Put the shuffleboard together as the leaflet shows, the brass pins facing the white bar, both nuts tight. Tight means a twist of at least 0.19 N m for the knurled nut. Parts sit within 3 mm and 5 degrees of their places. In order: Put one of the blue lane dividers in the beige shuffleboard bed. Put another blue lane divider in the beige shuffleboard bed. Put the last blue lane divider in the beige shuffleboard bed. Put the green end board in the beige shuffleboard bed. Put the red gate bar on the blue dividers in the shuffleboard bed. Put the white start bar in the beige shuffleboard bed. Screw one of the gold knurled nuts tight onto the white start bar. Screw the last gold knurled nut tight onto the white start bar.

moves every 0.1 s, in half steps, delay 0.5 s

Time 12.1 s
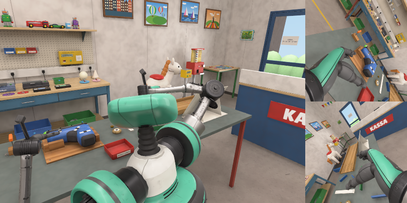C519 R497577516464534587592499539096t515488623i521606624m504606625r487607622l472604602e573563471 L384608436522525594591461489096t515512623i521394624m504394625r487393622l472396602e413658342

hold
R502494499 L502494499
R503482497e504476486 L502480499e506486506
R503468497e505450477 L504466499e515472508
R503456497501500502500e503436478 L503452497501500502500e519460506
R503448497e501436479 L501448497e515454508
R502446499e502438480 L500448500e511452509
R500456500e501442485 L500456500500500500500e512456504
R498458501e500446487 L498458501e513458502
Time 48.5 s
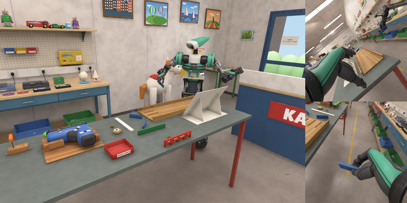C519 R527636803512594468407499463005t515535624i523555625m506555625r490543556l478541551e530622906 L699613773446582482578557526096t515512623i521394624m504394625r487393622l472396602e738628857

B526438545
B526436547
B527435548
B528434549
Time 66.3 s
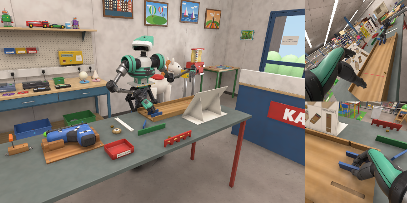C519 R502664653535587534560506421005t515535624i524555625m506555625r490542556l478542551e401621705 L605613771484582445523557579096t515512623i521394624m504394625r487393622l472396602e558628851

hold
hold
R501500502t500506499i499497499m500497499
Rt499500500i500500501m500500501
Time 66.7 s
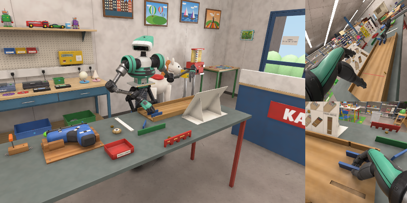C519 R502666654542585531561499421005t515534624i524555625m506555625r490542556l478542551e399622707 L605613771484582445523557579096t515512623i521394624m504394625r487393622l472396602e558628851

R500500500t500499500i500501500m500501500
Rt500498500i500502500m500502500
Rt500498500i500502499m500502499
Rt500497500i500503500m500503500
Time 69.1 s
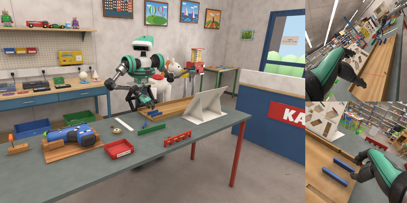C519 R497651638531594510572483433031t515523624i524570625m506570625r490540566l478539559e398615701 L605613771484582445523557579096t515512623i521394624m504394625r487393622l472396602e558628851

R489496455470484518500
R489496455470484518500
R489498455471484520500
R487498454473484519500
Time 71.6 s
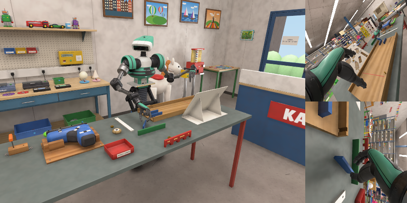C519 R486661595492579439599499487031t515523624i524570625m506570625r490540566l478539559e415612691 L605613771484582445523557579096t515512623i521394624m504394625r487393622l472396602e558628851

Rt500505500i500495500m500494500
Rt500505500i500495500m500494500
Rt500505500i500495500m500494500
Rt500501500i500495500m500499500
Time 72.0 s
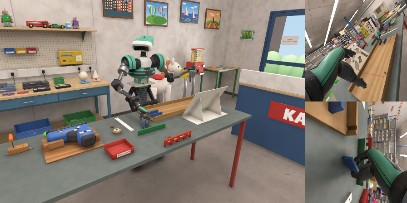C519 R486668595491579439599501486021t515529624i524565625m506564626r490540566l478539559e417614692 L605613771484582445523557579096t515512623i521394624m504394625r487393622l472396602e558628851

Rt500503499i500499500m500498499
Rt501508498i499498499m500496498r500500499
Rt501513496i499496498m500494497r500500497l501500498
Rt502515495i499494497m499492496
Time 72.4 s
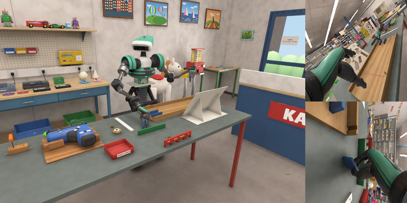C519 R486668595491578439599501486010t515534625i524560625m506558626r490540566l478539559e417614692 L605613771484582445523557579096t515512623i521394624m504394625r487393622l472396602e558628851

Rr500500497l501500497
R500496500i498493498r500500497
R500482500l500500498
R501466504t501513496r500500497l500500498
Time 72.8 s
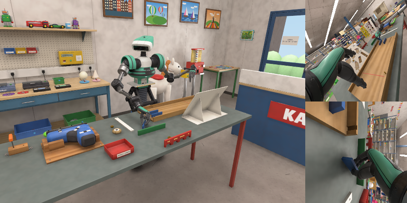C519 R486668595491578439599501486007t515535625i524557626m506557626r490540566l478539559e417614692 L605613771484582445523557579096t515512623i521394624m504394625r487393622l472396602e558628851

R502452518501504497500
R504448539503508497500r500501497l500501498
R507456565504514499500
R512468587506522500500r500501498l500501498
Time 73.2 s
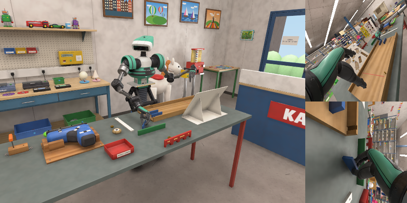C519 R486668595491579439599501486005t515536624i524557625m506556626r490540562l479540556e417614692 L605613771484582445523557579096t515512623i521394624m504394625r487393622l472396602e558628851

R513480599506528500500
R515484603506532498500r500501498l500501498
R515486603506534498500
R515488603504534501500
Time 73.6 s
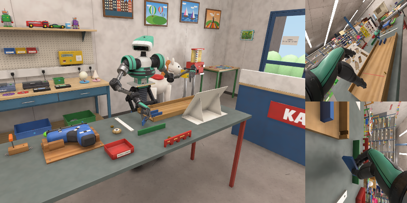C519 R486659599490579440599499483005t515536624i523557626m506556626r490540559l479540554e412612692 L605613771484582445523557579096t515512623i521394624m504394625r487393622l472396602e558628851

R515488603503536501500t501514495r499502499
R515488603503536503500
R515488603501534504500
R515490604499534504500
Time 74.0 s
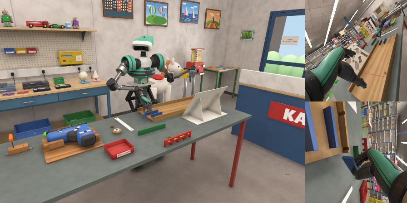C519 R488653619480581445593499464005t515536625i523557626m506556626r490541557l478541552e404615698 L605613771484582445523557579096t515512623i521394624m504394625r487393622l472396602e558628851

R514502601497532505500
R513516592497528505500
R510538564500522506500
R507552534499518504500
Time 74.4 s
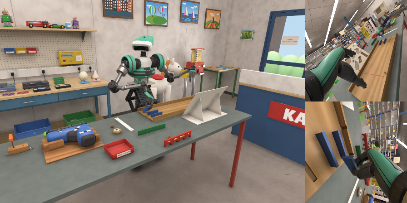C519 R491650642467582453581499441005t515536624i523557626m506556626r490543556l478542551e407622702 L605613771484582445523557579096t515512623i521394624m504394625r487393622l472396602e558628851

R502550514
R501536504501504502500t500513496m500493497
R500518500
R501506502
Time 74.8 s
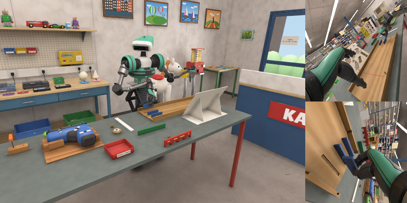C519 R493650663455580460565499424005t515536624i523557626m506556626r490543556l478542551e416631708 L605613771484582445523557579096t515512623i521394624m504394625r487393622l472396602e558628851

hold
hold
R504504501498496494500
R504508501494494489500e480494498
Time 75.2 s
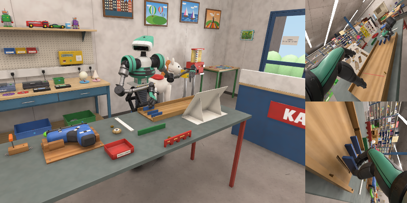C519 R493659668451579464559499419005t515536624i523557626m506556626r490543556l478542551e419634712 L605613771484582445523557579096t515512623i521394624m504394625r487393622l472396602e558628851

R503510501495494491500
R499508503496498495500
R499508503
R500506500
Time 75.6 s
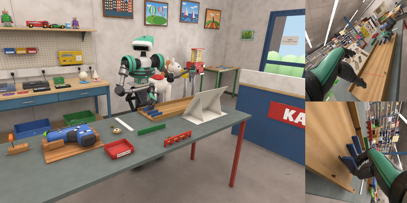C519 R493660668450579464558500419005t514536624i523557626m506556626r490543556l478542551e420634712 L605613771484582445523557579096t515512623i521394624m504394625r487393622l472396602e558628851

R498504501
R496502501
R496502499503500501500
R497504497503500503500
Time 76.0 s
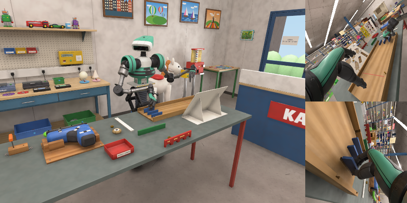C519 R494663668457581460561493421005t514536624i523557626m506556626r490543556l478542551e416634712 L605613771484582445523557579096t515512623i521394624m504394625r487393622l472396602e558628851

R499504496502500506500
R502506499502500506500
R504508499503500510500
R506508498506500511500
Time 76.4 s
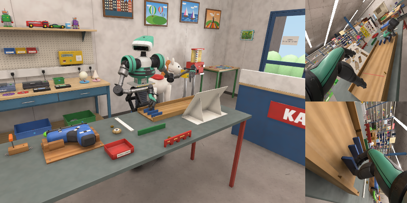C519 R494664668456581460561493421005t514536624i523557626m506556626r490543556l478542551e416634712 L605613771484582445523557579096t515512623i521394624m504394625r487393622l472396602e558628851

R504504499504500507500
R502502499
hold
hold
